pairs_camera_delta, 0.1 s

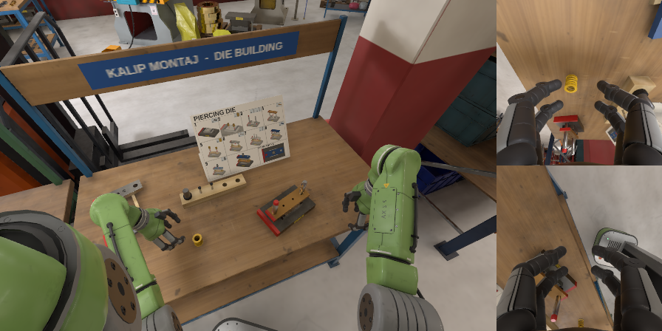R 331 160 690, 0 65 76, 2 76 -65, 37, tips 18 -26 146, 18 27 147, -18 27 147, -18 -27 147. L -247 224 746, 37 46 81, -41 -70 59, 52, tips 19 34 146, 18 -34 147, -18 -34 146, -18 34 147. Base. Camera 818, 0 -65 -76

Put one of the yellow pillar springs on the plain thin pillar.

R: position x=+0 y=+0 z=+0 grip=-1 thumb thumb_x=+0 thumb_y=+0 thumb_z=+0 index index_x=+0 index_y=+0 index_z=+0 middle middle_x=+0 middle_y=+0 middle_z=+0 ring ring_x=+0 ring_y=+0 ring_z=+0 | L: position x=-40 y=+32 z=-26 rotation rx=+0.4 ry=+2.5 rz=-0.1 grip=-1 thumb thumb_x=+0 thumb_y=+0 thumb_z=+0 index index_x=+0 index_y=+0 index_z=-1 middle middle_x=+0 middle_y=+0 middle_z=+0 ring ring_x=+0 ring_y=+1 ring_z=-1 | base forward=+0 left=+0 turn_left=+0.0
